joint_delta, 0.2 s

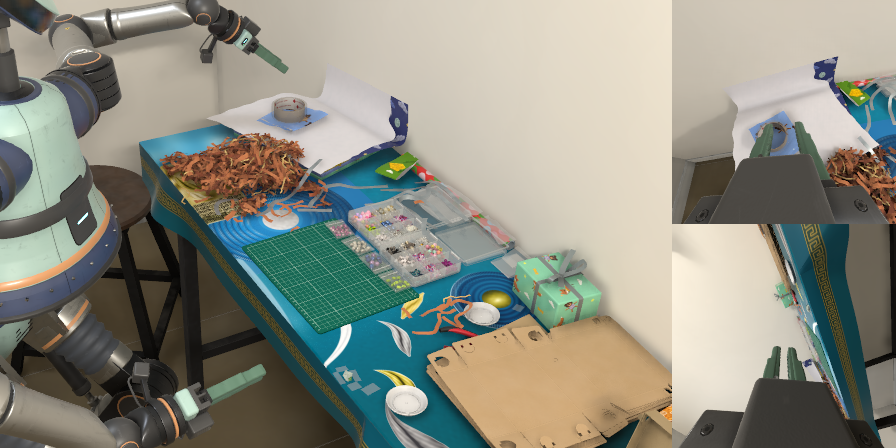R joints 80 60 -125 95 -120 -44 -46, 512 -174 832, 59 81 1, -40 30 -87, 9. L joints 99 131 -86 114 68 -57 26, 266 682 945, 57 49 -66, 64 -77 -1, 32. Torso joints 235. Camera 868 -1152 1808, -20 81 -56, 96 26 4

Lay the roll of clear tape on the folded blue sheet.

R498498500498501498499501 L504506515507509484494500 T501
